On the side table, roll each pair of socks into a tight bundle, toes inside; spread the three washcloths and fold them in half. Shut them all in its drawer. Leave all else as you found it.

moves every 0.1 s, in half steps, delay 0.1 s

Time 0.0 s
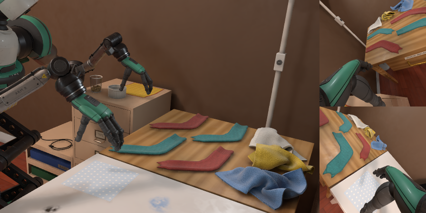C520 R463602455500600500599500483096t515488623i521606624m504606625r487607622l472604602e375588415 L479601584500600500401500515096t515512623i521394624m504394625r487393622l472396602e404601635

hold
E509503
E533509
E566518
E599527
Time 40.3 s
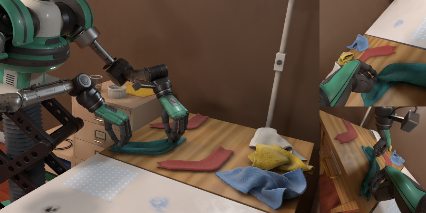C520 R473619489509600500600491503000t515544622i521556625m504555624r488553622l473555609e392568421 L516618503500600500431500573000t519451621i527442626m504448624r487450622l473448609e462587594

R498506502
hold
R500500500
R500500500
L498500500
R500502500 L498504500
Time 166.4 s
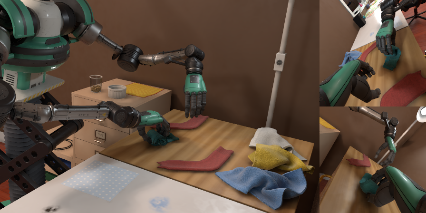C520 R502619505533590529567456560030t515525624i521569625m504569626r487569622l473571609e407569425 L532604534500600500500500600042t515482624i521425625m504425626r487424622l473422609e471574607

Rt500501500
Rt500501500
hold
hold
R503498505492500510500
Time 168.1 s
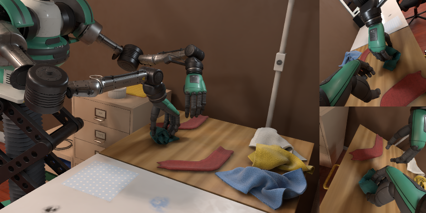C520 R506616509484598487574521564028t515526624i521568625m504568626r487568622l473570609e434562441 L532604534500600500500500600042t515482624i521425625m504425626r487424622l473422609e471574607

R510496508480500521500i500499501m500499500
R509496506480500521500
R508496507478502523500i500499500
R508496509478502523500
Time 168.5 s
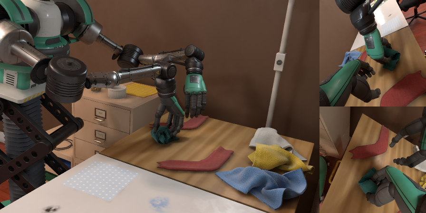C520 R507615510467591473569543559027t515526625i521568626m504567626r487568622l473570609e443559451 L532604534500600500500500600042t515482624i521425625m504425626r487424622l473422609e471574607

R508496509480500523500t500501500r500499500l500499500
R509496506480500521500
R508496507480500521500
R505496505486500513500
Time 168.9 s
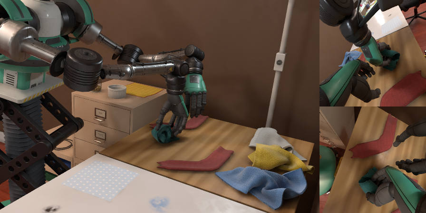C520 R508614511453578460560562551026t515526625i521567625m504567626r487567622l472570609e451555465 L532604534500600500500500600042t515482624i521425625m504425626r487424622l473422609e471574607

hold
hold
hold
hold
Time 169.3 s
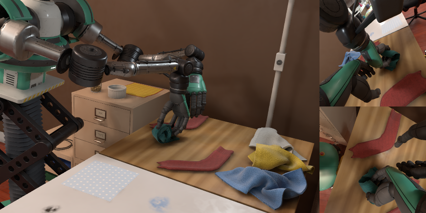C520 R509614511449575457557566548026t515526625i521567625m504567626r487567622l472569609e453554472 L532604534500600500500500600042t515482624i521425625m504425626r487424622l473422609e471574607

hold
hold
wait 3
R496500503 L509498523
R493500504 L515496544
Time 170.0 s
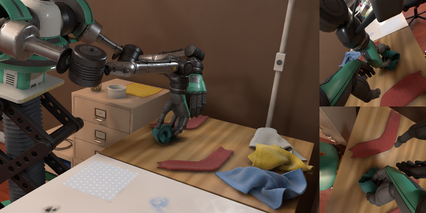C520 R508614512450575457557566548026t515526625i521567625m504567626r487567622l472569609e453554471 L532604535501600500500500600042t515482624i521425625m504425626r487424622l473422609e471573608

R491500506 L520494555
R491500506 L519496553
R493502504 L519496553
R493502504 L519494553
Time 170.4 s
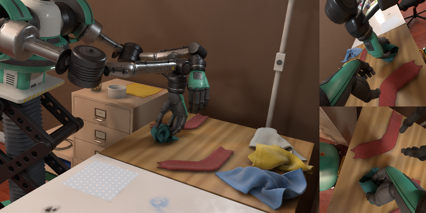C520 R507614513450575457558566548026t515526625i521567625m504567626r487567622l472569609e452554471 L536603545501600500500500600042t515482624i521425625m504425626r487424622l473422609e471572612

R491500506 L519494553
R491500506e501496494 L519494553
R493500506 L519496553
R493500504 L518496549
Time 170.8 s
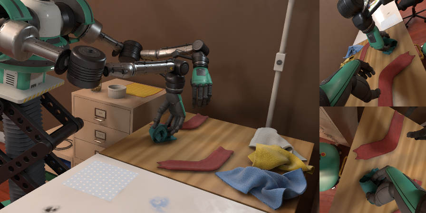C520 R505615514450575457557566548026t515526625i521567625m504567626r487567622l472569609e452554469 L541602558501600500500500600042t515482624i521425625m504425626r487424622l473422609e471570617

L512496530
hold
hold
hold
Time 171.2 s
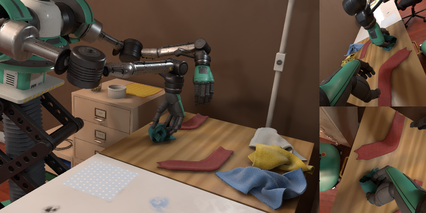C520 R505615514450575457557566548026t515526625i521567625m504567626r487567622l472569609e452554469 L542602562501600500500500600042t515482624i521425625m504425626r487424622l473422609e471569618

hold
R503498504502500498500r500501500l500501500
R506498507504500497500t500499500i500501500m500501500r500502500 L498498500
R508498507504500497500
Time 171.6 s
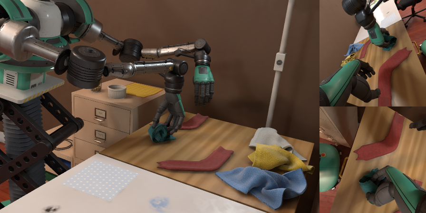C520 R505615515450576458558565549026t515526625i521568625m504567626r487568622l472570609e452554469 L542602562501600500500500600042t515482624i521425625m504425626r487424622l473422609e471569618

R508498507504500497500t500498500i500501500m500502500l500502500
R508498507503500495500t500499500l500501500
R506498507503500495500t500499500i500501500r500501500l500502500 L500500500
R505498505503500495500l500501500
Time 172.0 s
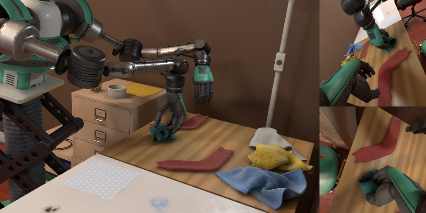C520 R507614516453578460560562550029t515525625i521569625m504569626r487569622l472571609e452554470 L542602562501600500500500600042t515482624i521425625m504425626r487424622l473422609e471569618

R507498505503500495500t500499500i500501500m500501500
R507498505505500495500
R506498507507500492500
R505498505509500492500
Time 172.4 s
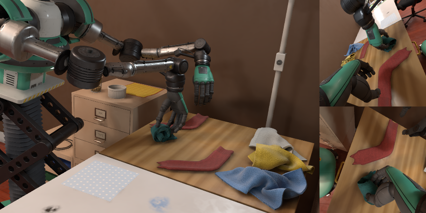C520 R509614517455581462562559552031t515524625i521570625m504570626r487570622l472572609e452554469 L542602562501600500500500600042t515482624i521425625m504425626r487424622l473422609e471569618

R505498505508500490500t500499500r500501500l500501500
R505498505508500490500
R505498505509500492500i500501500
R505498505507500492500
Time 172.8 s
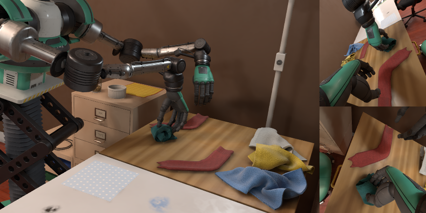C520 R510614519462587468566550556032t515523624i521570625m504570626r487571622l472573609e451556465 L542602562501600500500500600042t515482624i521425625m504425626r487424622l473422609e471569618

R505498505508500490500m500501500
R505498503510500490500
R503500504510500488500t500499500l500501500
R503500504510500488500
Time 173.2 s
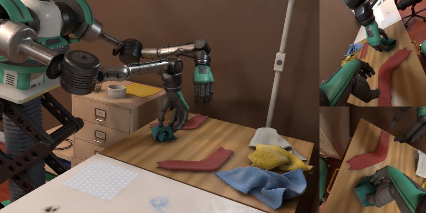C520 R512614520468591473569542558033t515523624i521571625m504571626r487571622l472573609e449557462 L542602562501600500500500600042t515482624i521425625m504425626r487424622l473422609e471569618

R503500504510500488500i500501500r500501500
R503498504510500488500
R501498504510500490500
R502500502512500489500
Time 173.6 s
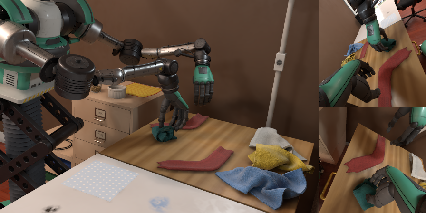C520 R513614521476595479573532561034t515522624i521571625m504571626r487572622l472574609e447559458 L542602562501600500500500600042t515482624i521425625m504425626r487424622l473422609e471569618

R503500504510500488500
R500500502507500492500
hold
hold
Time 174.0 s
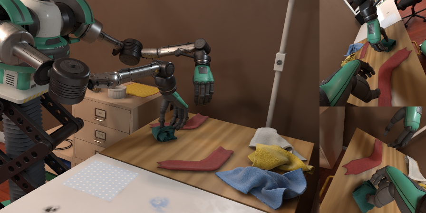C520 R513614521482597485575523562034t515522624i521572625m504571626r487572622l472574609e444561454 L542602562501600500500500600042t515482624i521425625m504425626r487424622l473422609e471569618

hold
hold
R500500500502500498500
R500502500503500495500
R498504498505500495500
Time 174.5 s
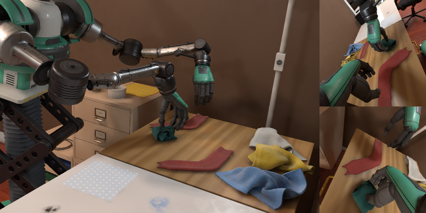C520 R513615521484598486575521563034t515522624i521572625m504571626r487572622l472574609e444561453 L542602562501600500500500600042t515482624i521425625m504425626r487424622l473422609e471569618

R498506498505500495500
R498506498505500495500
R498504500505500495500
R498496500503500495500e496496491
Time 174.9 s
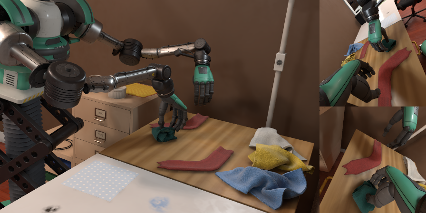C520 R513616521488599490576516563034t515522624i521572625m504571626r487572622l472574609e442563451 L542602562501600500500500600042t515482624i521425625m504425626r487424622l473422609e471569618

R500488498503500495500
R500484498
R498486500504500497500
R498484500504500497500
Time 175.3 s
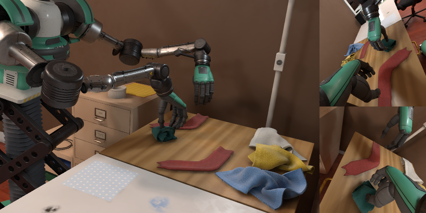C520 R513613521490599491576513564034t515522624i521572625m504571626r487572622l472574609e441562450 L542602562501600500500500600042t515482624i521425625m504425626r487424622l473422609e471569618

R498484498504500497500
R500484498503500495500
R500484498m500501500l500501500
R498484500502500498500
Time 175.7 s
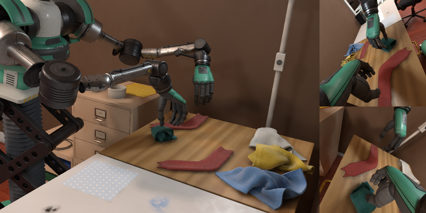C520 R513610521493600494576509564034t515522624i521572625m504571626r487572622l472574609e440561448 L542602562501600500500500600042t515482624i521425625m504425626r487424622l473422609e471569618

R498486500504500497500
R498492500
hold
hold
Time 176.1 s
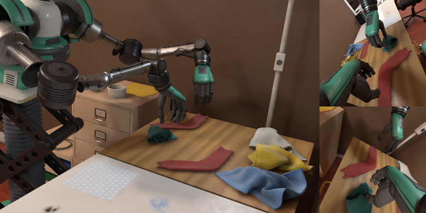C520 R513608521495600495576507564034t515522624i521572625m504572626r487572622l472575609e440561446 L542602562501600500500500600042t515482624i521425625m504425626r487424622l473422609e471569618

hold
hold
hold
hold
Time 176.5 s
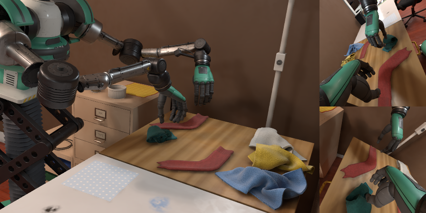C520 R513608521495600495576507564034t515522624i521572625m504572626r487572622l472575609e440561447 L542602562501600500500500600042t515482624i521425625m504425626r487424622l473422609e471569618

hold
hold
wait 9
Li500499500
Lt515495501i500489500m500495501r500499500
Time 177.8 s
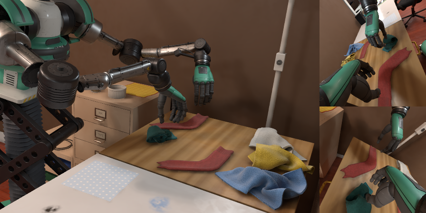C520 R513608521495600495576507564034t515522624i521572625m504572626r487572622l472575609e440561447 L542602562501600500500500600042t515482624i521425625m504425626r487424622l473422609e471569618

Lt541473493i502468496m500483502r500488501l499496499
Lt551451477i504445482m500449495r498471500l496488498
Lt536437460i505449476m501433479r496444485l491472490
Lt497436455i504467478m501445474r496449480l489463480
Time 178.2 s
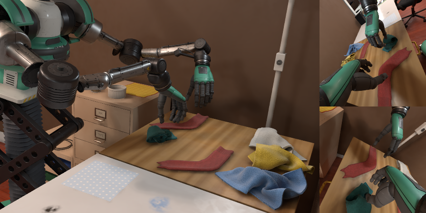C520 R513608521495600495576507564034t515522624i521572625m504572626r487572622l472575609e440561447 L542602562501600500500500600049t564448612i524380616m504388626r486403623l470414608e471569618

Lt486459469i502486487r498470483l492471481
Lt490484487i500498497m500494495r499490491l498490493
Lt497499500i500505504m500509508r500497496l500498498
Lt498509511i501514513m500550523r501523513l501509507
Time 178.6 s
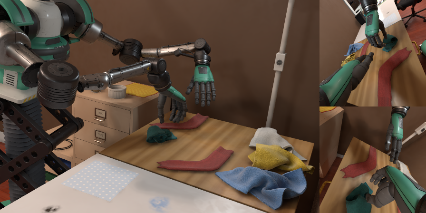C520 R513608521495600495576507564034t515522624i521572625m504572626r487572622l472575609e440561447 L542602562501600500500500600029t559398574i526360600m504349604r483361603l462382591e471569618

Lt489515517i503519515m500597502r505577511l506544514
Lt480520517i502522515m501596454r507599473l514576491
Lt478515510m502557442r505570444l514568460
Lt484506502i500510505r502525447l514531453
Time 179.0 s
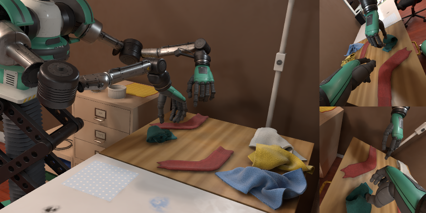C520 R513608521495600495576507564034t515522624i521572625m504572626r487572622l472575609e440561447 L542602562501600500500500600000t543415593i529382618m505457590r489454598l467449596e471569618

Lt494503501i500506502l506504472
Lt499503501m500499494l500500493
R500500500m500499500l500499500 Ll500500497
R503506495502508498500 Lr500500499
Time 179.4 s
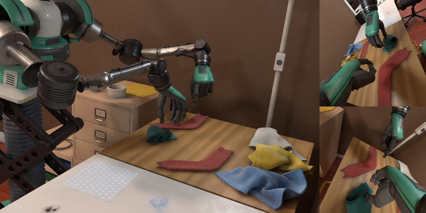C520 R513608521495600495576507564034t515522624i521572625m504572626r487572622l472574609e440561447 L542602562501600500500500600000t533421595i529390621m506460565r490463559l478463557e471569618

R509512492501518496500t500501500i500499500r500499500 Lt500501500m500500499
R509516492503520495500 Lt499501499l500500499
R509514492503520495500m500499500l500499500
R508516490501522496500i500499500
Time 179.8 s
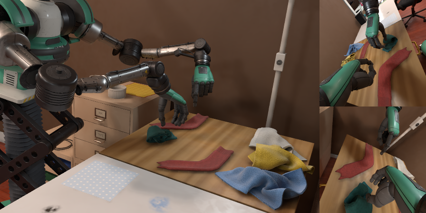C520 R515611520497600498584504555033t515523624i521571625m504571626r487571622l472574609e438563446 L542602562501600500500500600000t533422594i529390621m506459564r490463559l478463555e471569618

R511516492501522496500r500499500l500498500
R509516492503520495500t500501500i500499500m500499500
R507514492503518495500
R498510492502512498500
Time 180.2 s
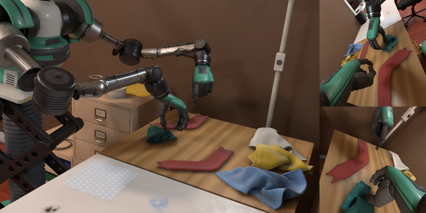C520 R517614518499600500591501541031t515524624i521570625m504570626r487570622l472572609e437565446 L542602562501600500500500600000t533422594i529390621m506459564r490463559l478463555e471569618

R488504492
R480502492
R480500492e490494484
R482496493
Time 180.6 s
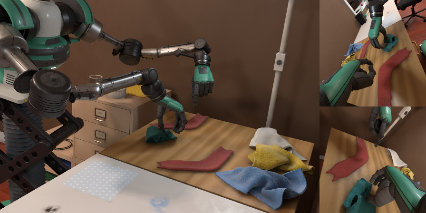C520 R514615516500600500593500538031t515524624i521570625m504570626r487570622l472572609e434566443 L542602562501600500500500600000t533422594i529390621m506459564r490463559l478463555e471569618

R482492493
R482492492
R482490492
R482490492
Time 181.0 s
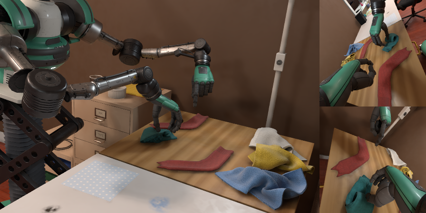C520 R510614514500600500593500538031t515524624i521570625m504570626r487570622l472572609e432565440 L542602562501600500500500600000t533422594i529390621m506459564r490463559l478463555e471569618

R480490494
R480494494
R480496494
R480498492
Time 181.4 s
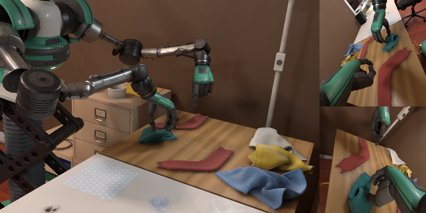C520 R506612513500600500593500538031t515524624i521570625m504570626r487570622l472572609e430565438 L542602562501600500500500600000t533422594i529390621m506459564r490463559l478463555e471569618

R480498492
R480498492
R480498492
R480498492
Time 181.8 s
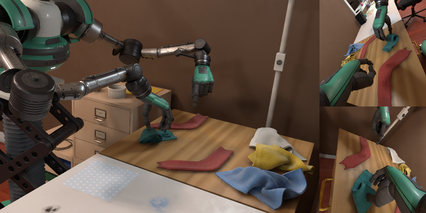C520 R502612511500600500593500538031t515524624i521570625m504570626r487570622l472572609e427565435 L542602562501600500500500600000t533422594i529390621m506459564r490463559l478463555e471569618

R480500492
R480500492
R480502492
R482502492
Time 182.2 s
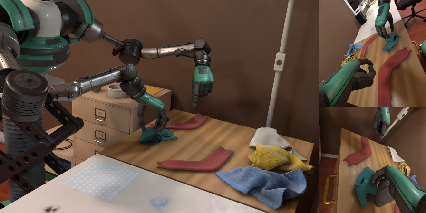C520 R497612509500600500593500538031t515524624i521570625m504570626r487570622l472572609e423565432 L542602562501600500500500600000t533422594i529390621m506459564r490463559l478463555e471569618

R482504493
R480504494
R480504492
R480502492
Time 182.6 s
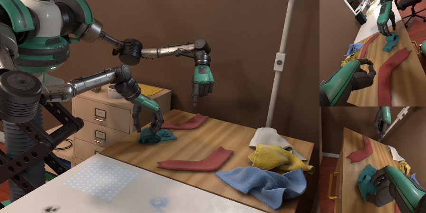C520 R494613508500600500593500538031t515524624i521570625m504570626r487570622l472572609e421565431 L542602562501600500500500600000t533422594i529390621m506459564r490463559l478463555e471569618

R482502492
hold
hold
hold
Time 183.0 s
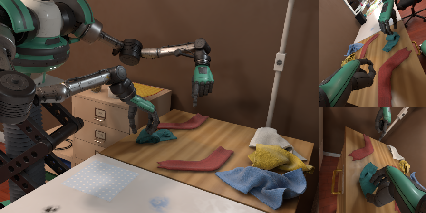C520 R491613507500600500593500538031t515524624i521570625m504570626r487570622l472572609e418565429 L542602562501600500500500600000t533422594i529390621m506459564r490463559l478463555e471569618

hold
R504494501502500498500
R509488502503500493500
R513484503504500491500
R513484505504500491500
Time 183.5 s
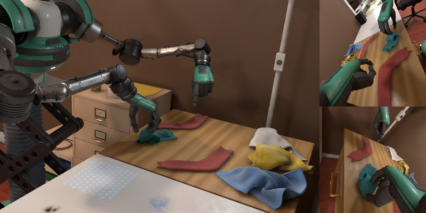C520 R493611507504600501593496538031t515524624i521570625m504570626r487570622l472572609e418565428 L542602562501600500500500600000t533422594i529390621m506459564r490463559l478463555e471569618

R513486505504500491500
R513488505503500493500t500498500i500502500m500502500r500502500l500502500
R517494505500500500500
R520500508499500504500t500498500i500502500m500502500r500502500l500503500
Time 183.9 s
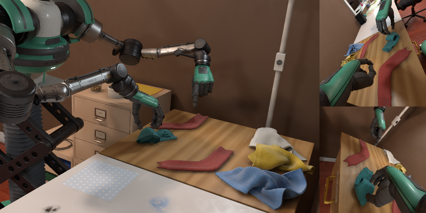C520 R496609508508600503592492538033t515523624i521571625m504571626r487572622l472573609e419565429 L542601562501600500500500600000t533422594i529390621m506459564r490463559l478463555e471569618

R522504508497500507500t500497500i500503500m500503500r500503500l500503500e528494515
R522506508497500507500i500502500
R522506510497500507500t500496500i500504500m500504500r500504500l501504500
R518506508497500507500
